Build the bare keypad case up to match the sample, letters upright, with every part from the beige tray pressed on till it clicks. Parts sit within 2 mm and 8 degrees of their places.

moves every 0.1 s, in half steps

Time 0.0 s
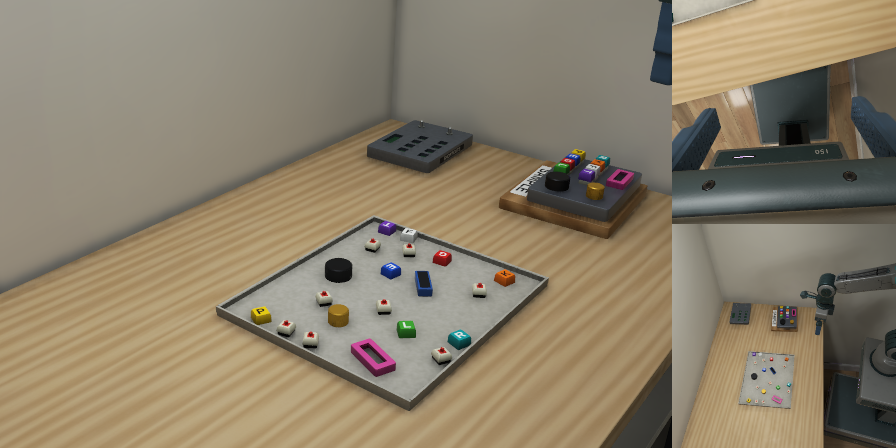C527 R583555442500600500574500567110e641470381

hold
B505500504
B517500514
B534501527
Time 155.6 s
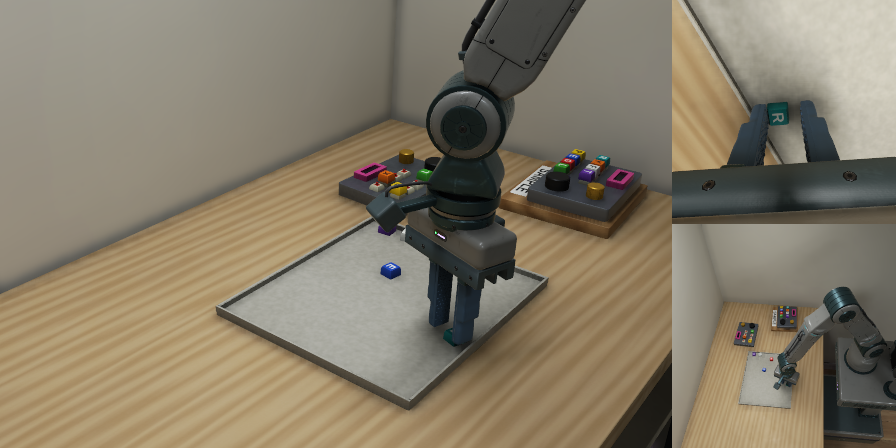C527 R527619424500600500446500584027e570485411

R492500513
R495500508
hold
R502502499
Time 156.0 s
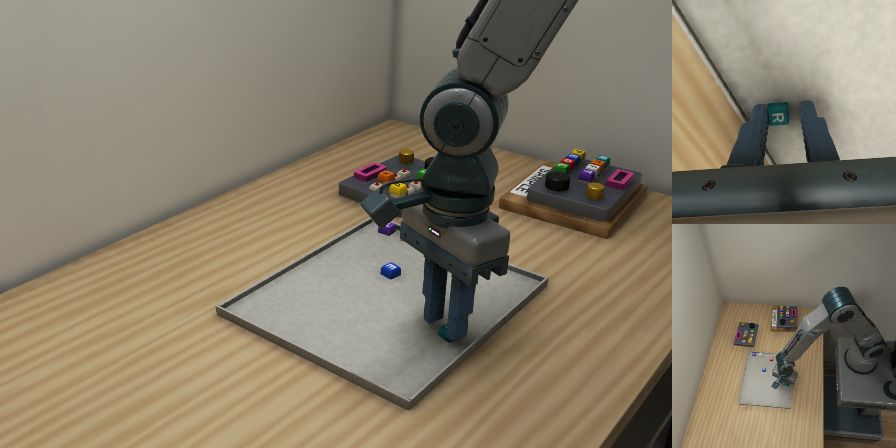C527 R526619426500600500446500584027e569485412

R504504495
R504508495
R502510496
R501508497
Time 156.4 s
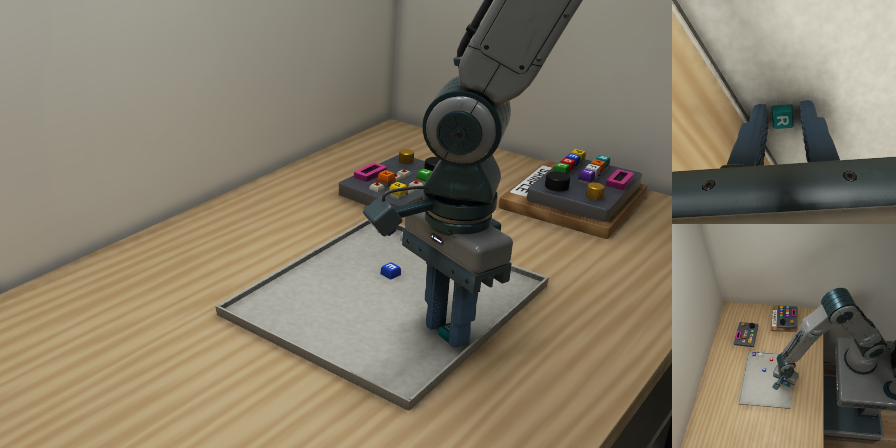C527 R527621425500600500446500584027e569486412

hold
hold
R501500502498500501494
hold
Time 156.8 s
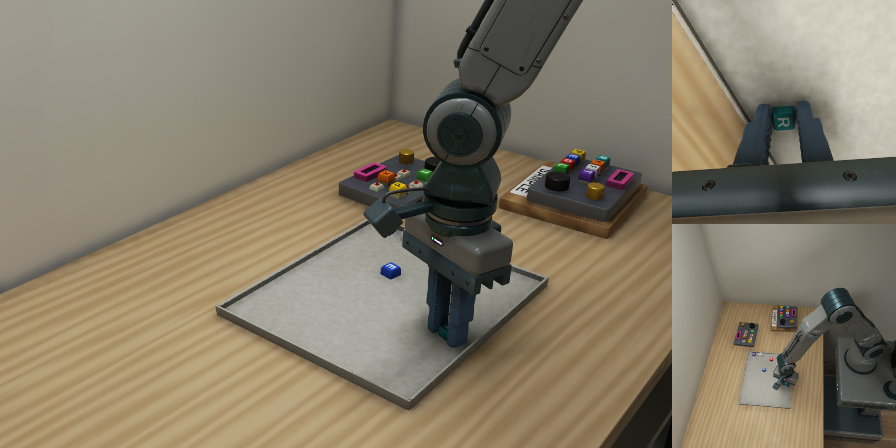C527 R527621425500600500446500584021e568486412

R500500500500500500494
hold
R500500500500500500494
hold
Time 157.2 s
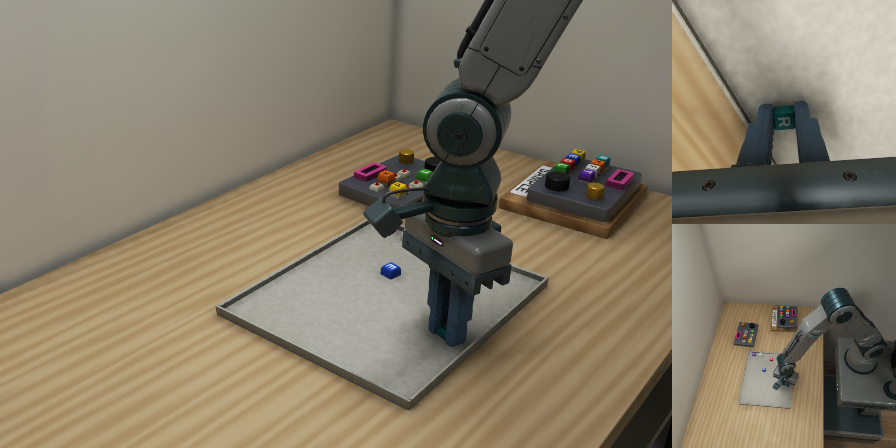C527 R527621425500600500446500584017e568486412

hold
hold
R501476502500498500500
R499452510
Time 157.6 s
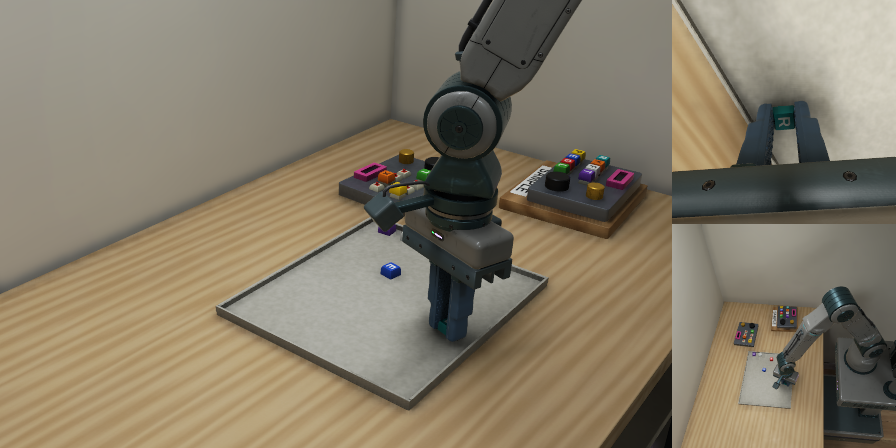C527 R527618425500600500445500584017e570485412

R494440535500494500500
R488446565500492500500
R483464590500490500500
R482484600500490500500e492514539
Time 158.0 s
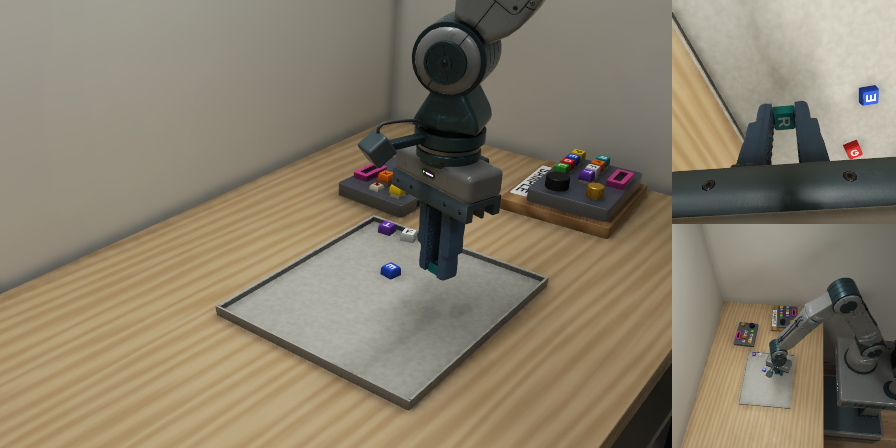C527 R524608439500600500440500580017e576482416

R480496604500490500500
R480500604500490500500
R482500605500490500500
R482500605500490500500
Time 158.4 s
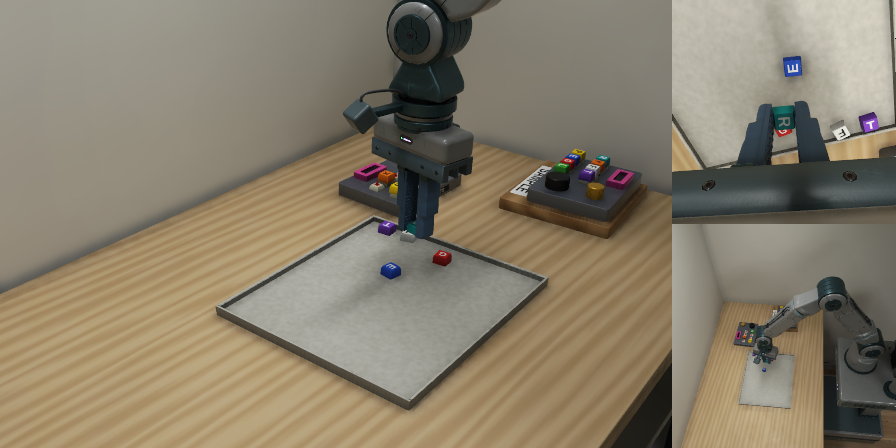C527 R520608461500600499435501576017e573487426

R480500604503490501500
R481502606503490501500
R481502606501490502500
R482500605500490500500
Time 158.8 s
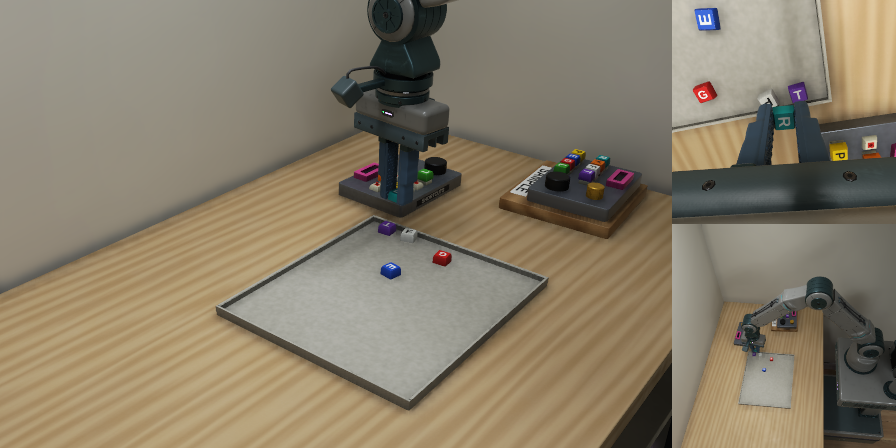C527 R516608483500600500429500571017e570495438

R480500601500490500500
R481500596501490502500
R485504586501492502500
R488508573501494502500
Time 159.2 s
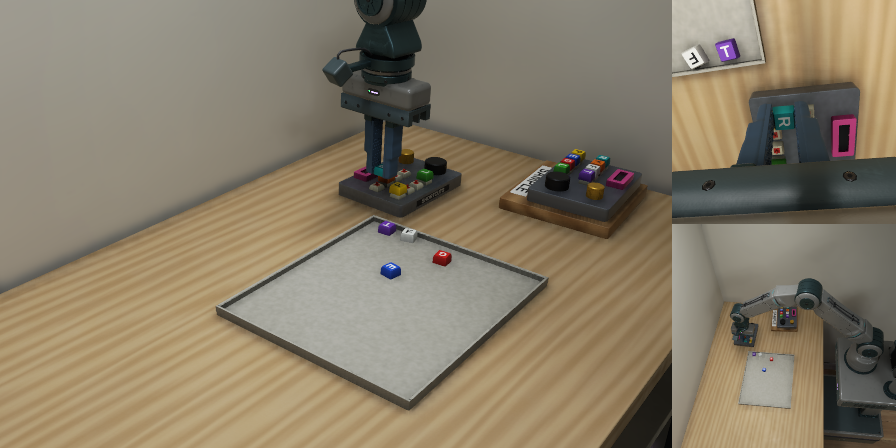C527 R512609502500600500425500566017e568505450

R492518546500496500500
R495522522500496500500
R498516508
hold
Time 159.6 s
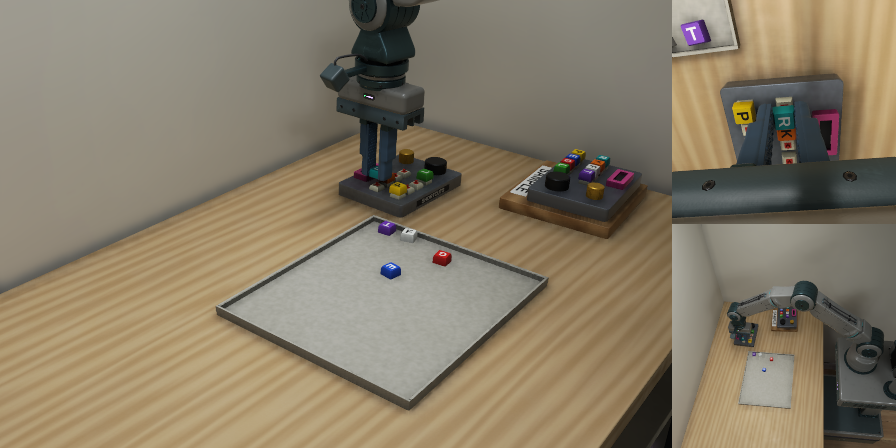C527 R511612507500600499423501564017e566511454

hold
hold
R499504498500502500490
R499508498
R499510498
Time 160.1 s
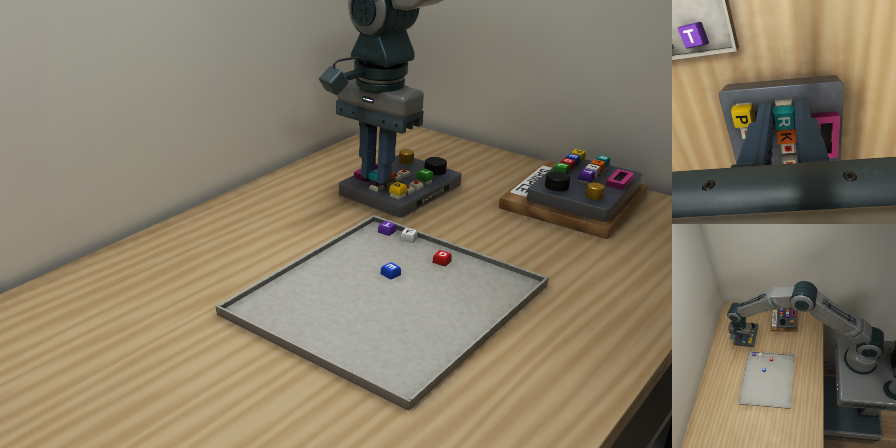C527 R511613507500600499424501565017e566512454

R500508500
R502510499
R502510499
R500510500
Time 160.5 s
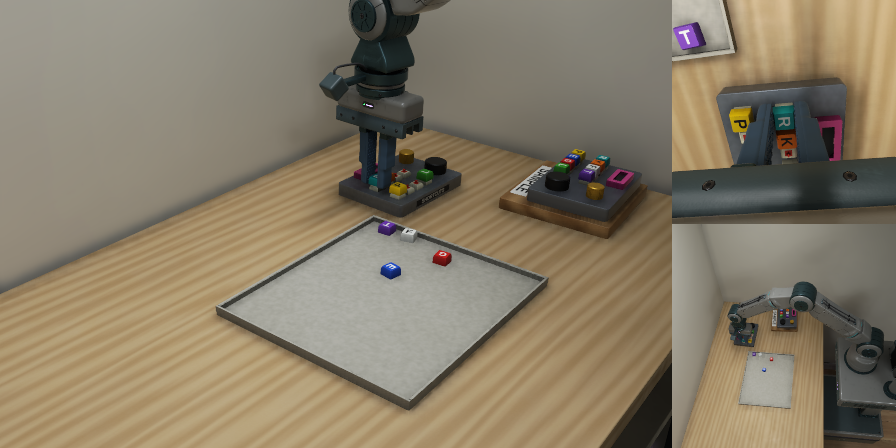C527 R511615507500600500424500565017e566512455

R500512500
R500514500
R500518500500500500500
hold
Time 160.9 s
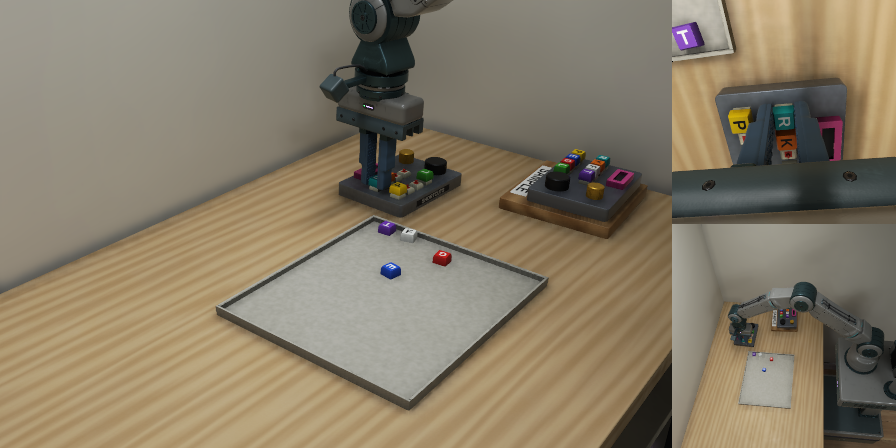C527 R511615507500600500424500565017e566513455

hold
R499506498
R499496498
R499494498
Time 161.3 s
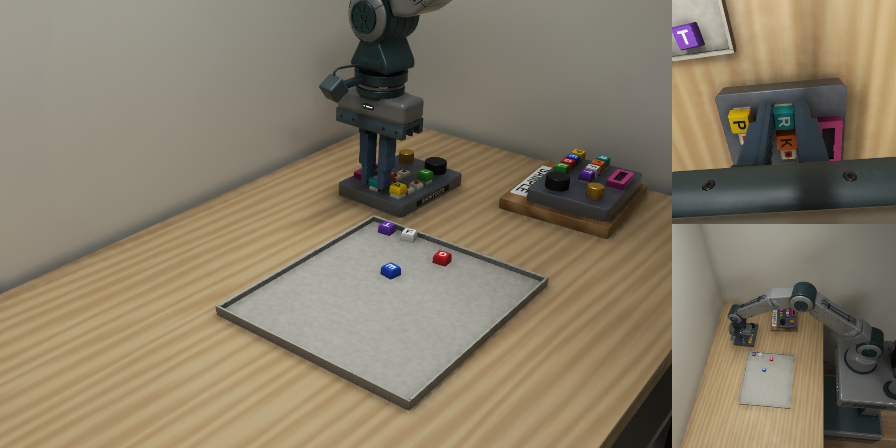C527 R511615507500600500424500565017e566512455

hold
hold
R499494498500500500510
R499494498500500500507
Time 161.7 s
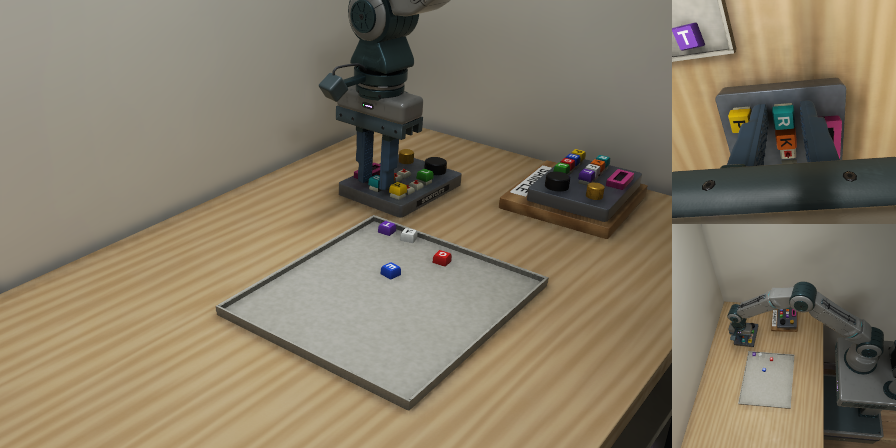C527 R511615507500600500424500565027e566512455

hold
hold
R503502501
hold
hold
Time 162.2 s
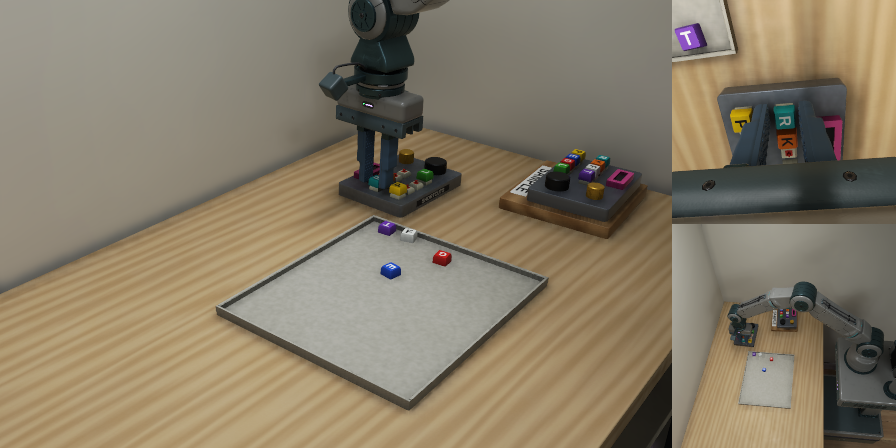C527 R511615506500600500424500565024e566512455

hold
R501482497500506500500
R503466493500512500503
R506466484500524500500
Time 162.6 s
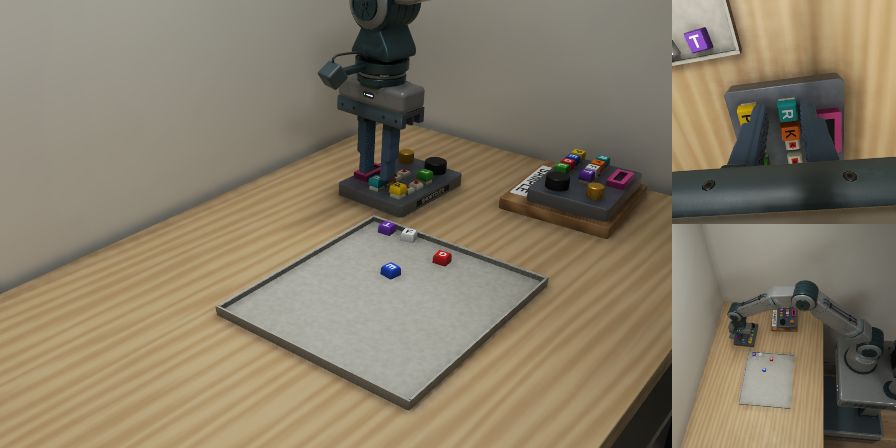C527 R511610505500600500428500569027e566510453

R509482477500534500500
R510492472500538500500
R510496467500538500500e494478468
R511496469500538500500
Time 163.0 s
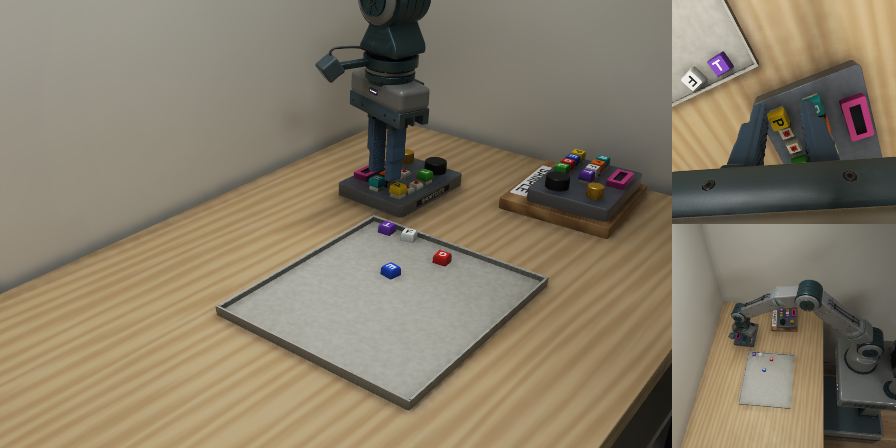C527 R513609499500600500449500586027e567505448

R511498469500538500500
R512500468499538498500
R512500468499538498500
R510500467500538500500
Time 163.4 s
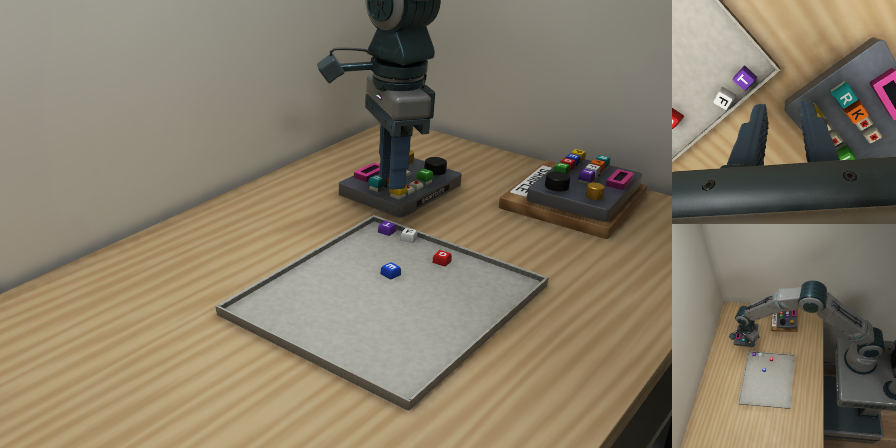C527 R516609493500600500475500597027e566501442

R512500468500538500500
R511498469500538500500
R511500469499538498500
R511500469499536498500
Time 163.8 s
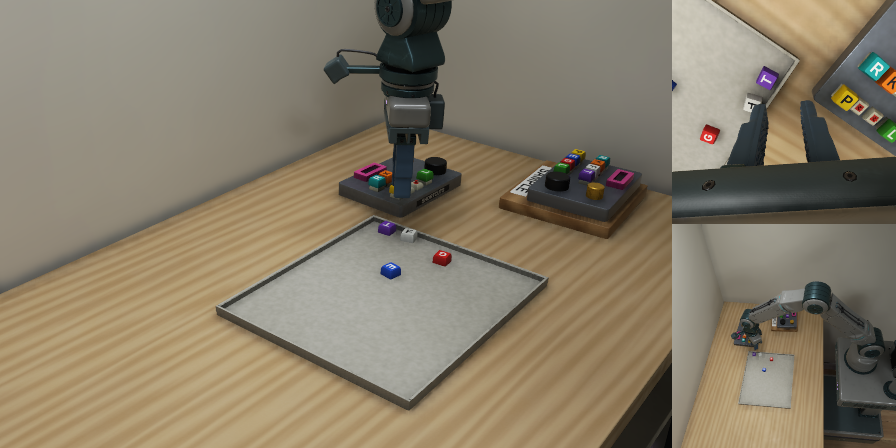C527 R518609486500600500503500600027e566497436

R512502468500536500500
R512504468500538500500
R509508470500538500500
R509516477499534498500
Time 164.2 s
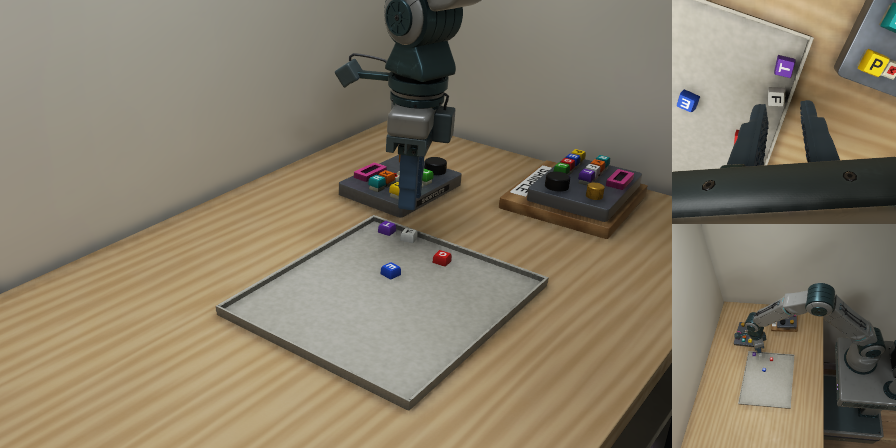C527 R521610480500600500529500596027e566495431

R506520484500530500500
R505514492500518500500
R501504497500506500500
hold
hold
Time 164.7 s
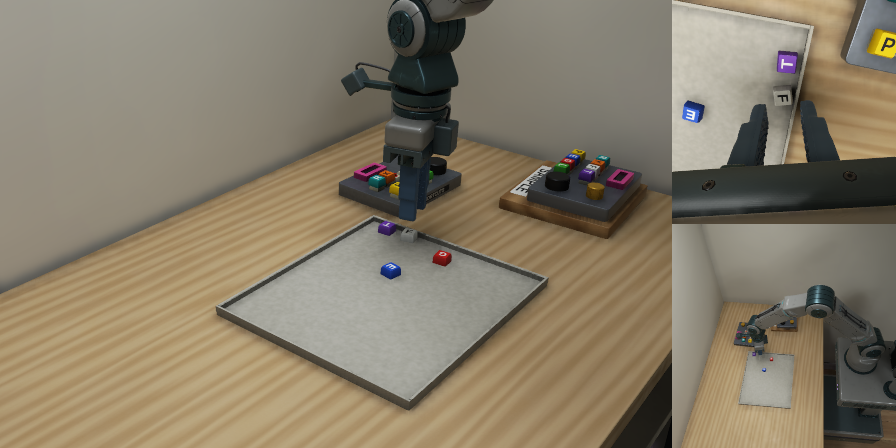C527 R521612479500600500540500592027e564495430

R499514498
R501526497500498500500
R502530499
R502526499500498500500
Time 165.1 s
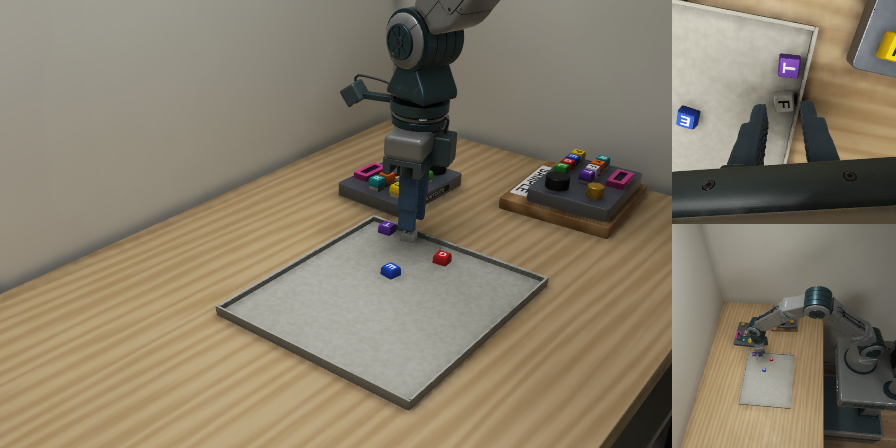C527 R521616478500600500539500592027e563497431

R500520500
R499512498
R497504492
R496500486
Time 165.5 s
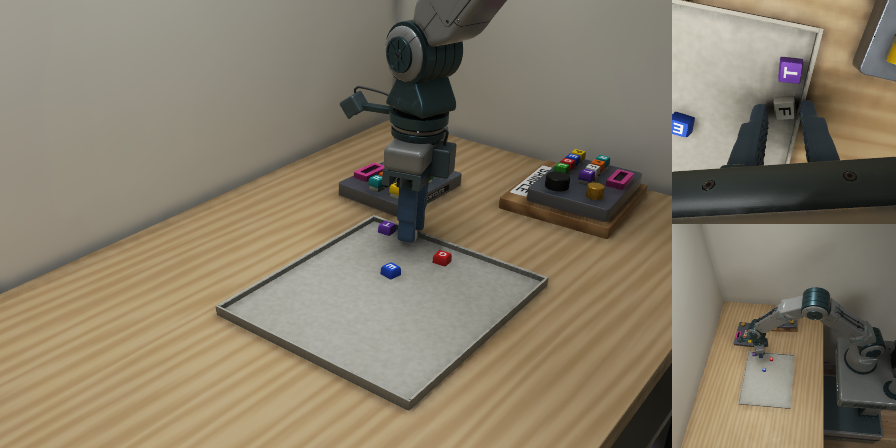C527 R521619478500600500539500592027e562498432

R492500484
R492500484
R491500482
R492498484
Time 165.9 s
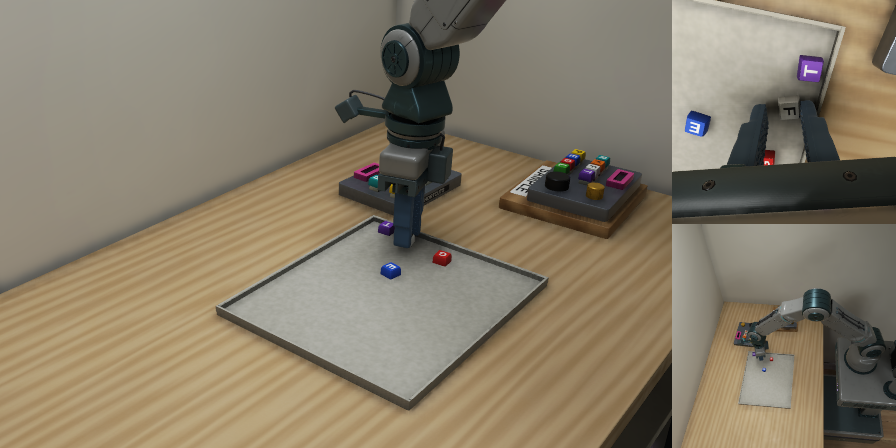C527 R519619474500600500539500592027e561498430

R495500489
hold
R502504503
R504504507
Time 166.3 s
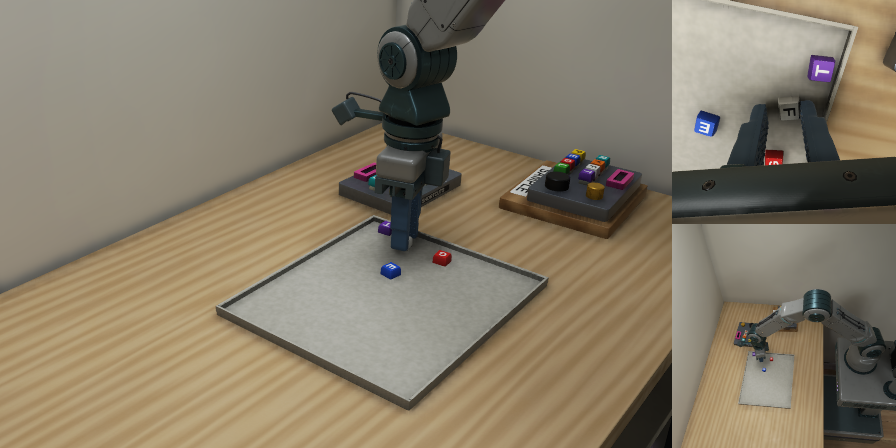C527 R519619473500600500538500592027e561498429

R503506505
R502510503
hold
hold
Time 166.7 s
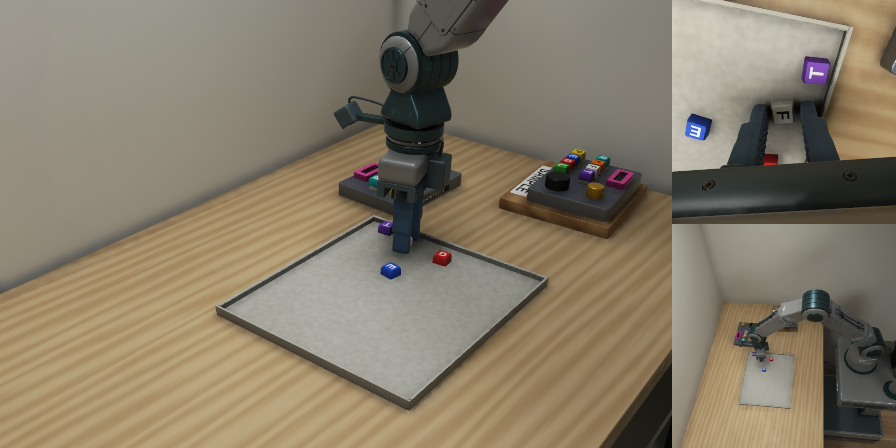C527 R519621474500600500538500592027e561499431

R500500500
R500500500500500500494
hold
R500500500500500500494
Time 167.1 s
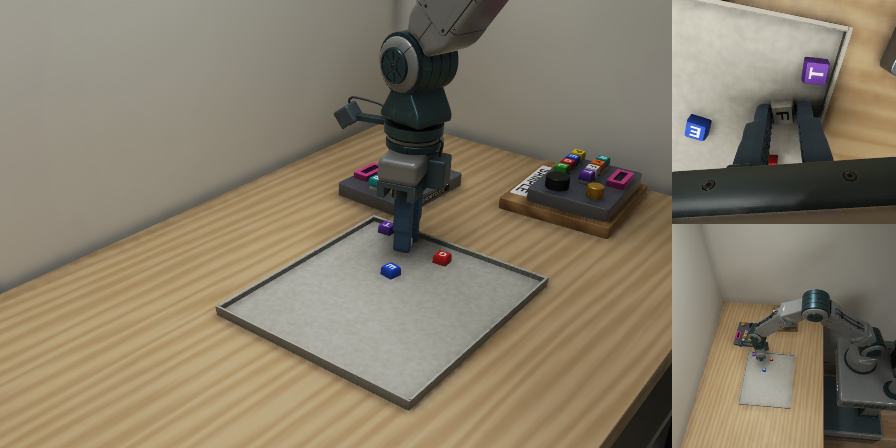C527 R519621474500600500538500592017e561499431

hold
R500500500500500500494
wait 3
R501478502500494500500
R501458504500486500500
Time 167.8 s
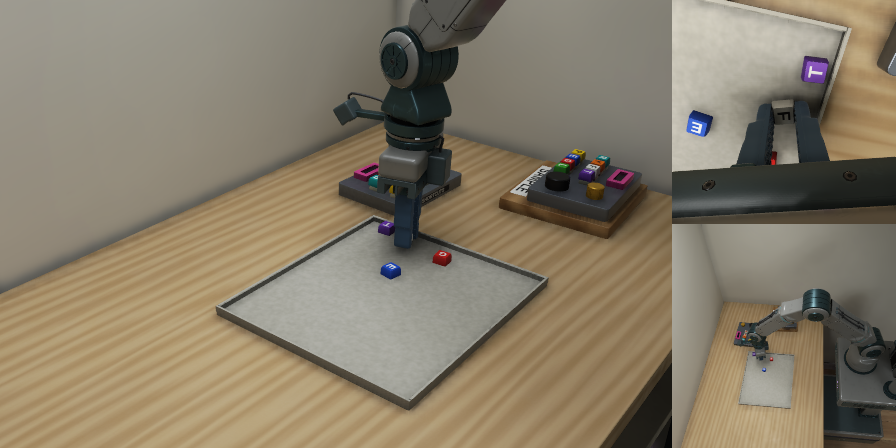C527 R519618474500600500536500593017e561498430

R500452514500476500500
R499460527500466500500e515490505
R499468539500462500500
R500474543500462500500
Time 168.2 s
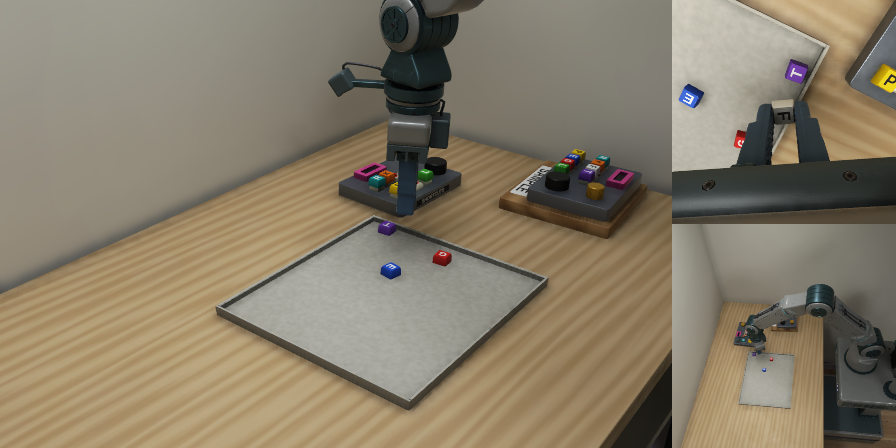C527 R519610480500600500513500599017e565495431

R500484548500462500500
R500492550500462500500
R500496550500462500500
R498498549500462500500
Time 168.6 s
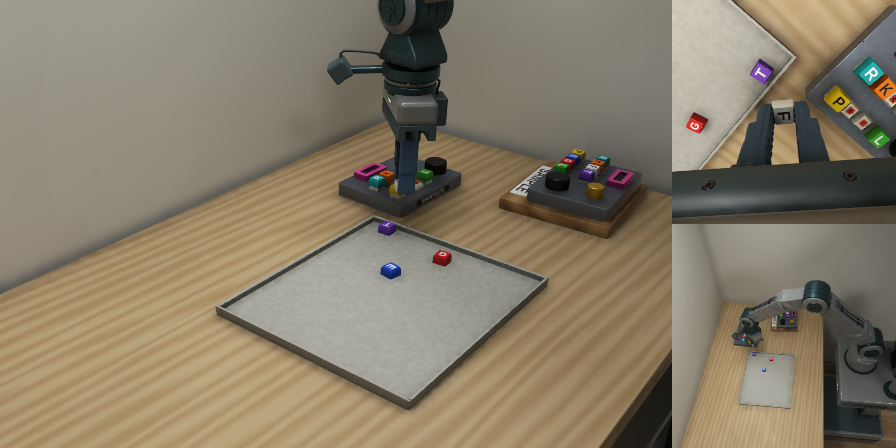C527 R519608490501600500485500599017e567497438

R500500550501462502500
R500502550501462502500
R501500552501460502500
R500500550500460500500
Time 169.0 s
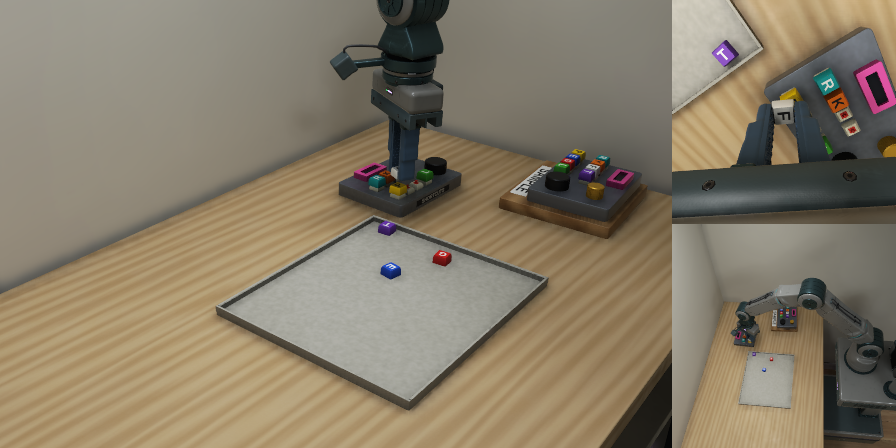C527 R519608501500600500457500590017e568502446

R500500550500462500500
R500500550501462502500
R500502550501462502500
R500506548500464500500
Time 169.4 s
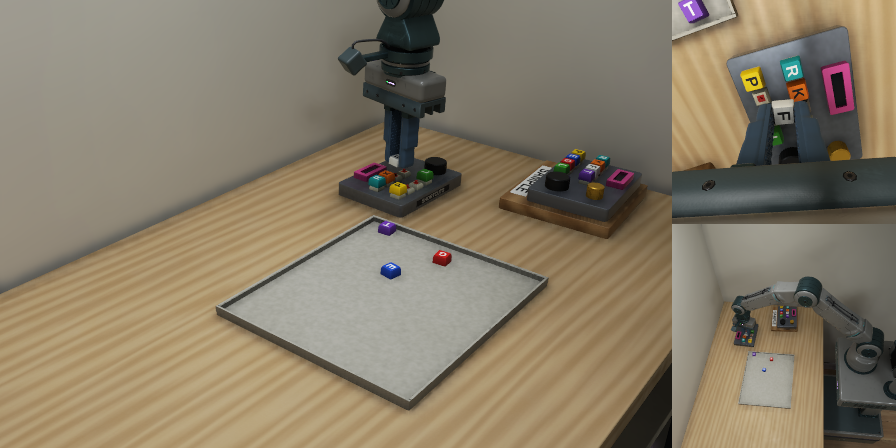C527 R519609511500600500434500575017e570507454

R500516536500468500500
R500524522500474500500
R499518510
hold
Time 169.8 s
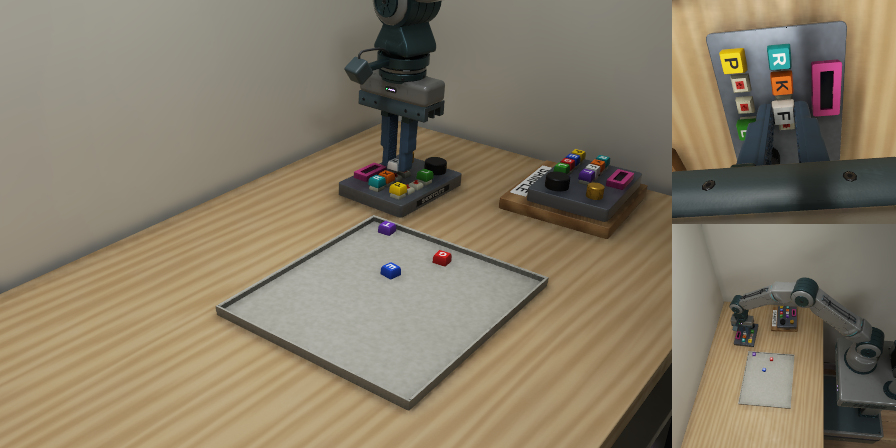C527 R518612516500600500424500565017e570512458

hold
hold
R500504500500498500490
R501508502
R501510502
